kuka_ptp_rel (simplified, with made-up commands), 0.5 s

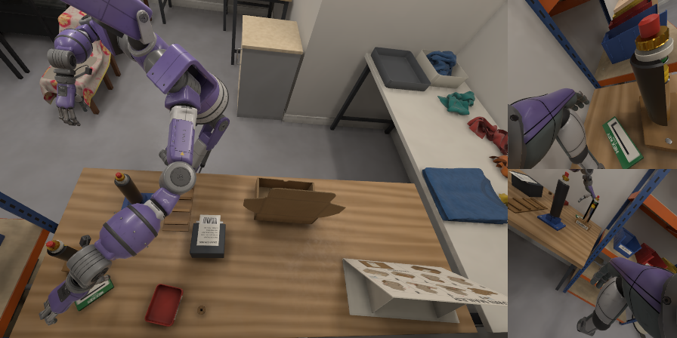R joints 28 70 -13 140 64 -60 7, 363 -193 120, 0 1 -100, 71 71 0, 68, tips 15 5 124, 21 88 125, 4 88 125, -12 88 122. L joints 84 52 -43 52 73 -57 -18, 638 469 111, 0 0 -100, -99 10 0, 96, tips 15 25 116, 21 -118 116, 4 -120 117, -12 -120 113. Torso joints 419. Base. Camera 372 782 937, -43 -32 -84, -73 67 12

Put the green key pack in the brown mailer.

R: PTP_REL {A1 0.10, A2 -0.06, A3 -0.06, A4 -0.05, A5 0.02, A6 -0.06, A7 -0.03}
R: GRIP(67.5)
L: PTP_REL {A1 -4.24, A2 -2.12, A3 -0.19, A4 -0.51, A5 -1.96, A6 5.15, A7 2.47}
L: SET_index({index_x -0.1, index_y 0.8, index_z 1.6})
L: SET_middle({middle_x 0.1, middle_y 1.0, middle_z -0.1})
